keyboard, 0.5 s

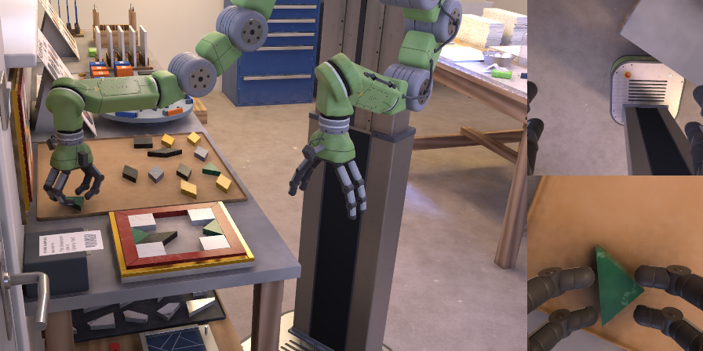R -416 665 1336, 0 100 0, 62 0 78, 29, tips 18 -22 131, 18 22 130, -18 23 130, -18 -22 131. L 155 544 1153, 0 100 0, -76 0 65, 126, tips 18 74 147, 18 -74 147, -18 -74 147, -18 74 147. Base. Camera 682, 2 40 92, 100 -5 0

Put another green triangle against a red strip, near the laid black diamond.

R> f3 s1 x4 thumb 0 4 -1 index 0 -4 0 middle 0 -3 0 ring 0 3 0
